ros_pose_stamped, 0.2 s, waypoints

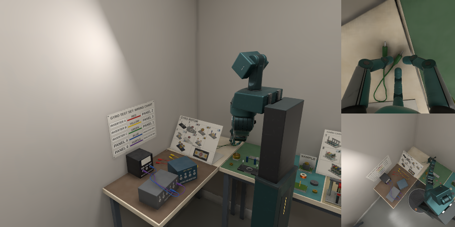R 430 -523 28, 7 -5 -100, -74 66 -9, 25, tips 0 -22 151, 18 10 151, -18 10 151. Base. Camera -456 961 867, 72 -62 -31, -67 -75 -4
pose: {position: {x: 0.4303, y: -0.5233, z: 0.0279}, orientation: {x: -0.409, y: 0.912, z: -0.038, w: 0.019}}
gripper: {position: 0.0253}
thumb: {thumb_x: 0.0000, thumb_y: -0.0217, thumb_z: 0.1513}
index: {index_x: 0.0180, index_y: 0.0104, index_z: 0.1509}
middle: {middle_x: -0.0177, middle_y: 0.0102, middle_z: 0.1510}
base: {forward: 0.0000, left: 0.0000, turn_left: 0.000}

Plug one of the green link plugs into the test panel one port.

pose: {position: {x: 0.4306, y: -0.5236, z: 0.0196}, orientation: {x: -0.409, y: 0.911, z: -0.040, w: 0.019}}
gripper: {position: 0.0179}
thumb: {thumb_x: 0.0000, thumb_y: -0.0199, thumb_z: 0.1505}
index: {index_x: 0.0152, index_y: 0.0090, index_z: 0.1498}
middle: {middle_x: -0.0167, middle_y: 0.0095, middle_z: 0.1507}
base: {forward: 0.0001, left: 0.0000, turn_left: 0.000}
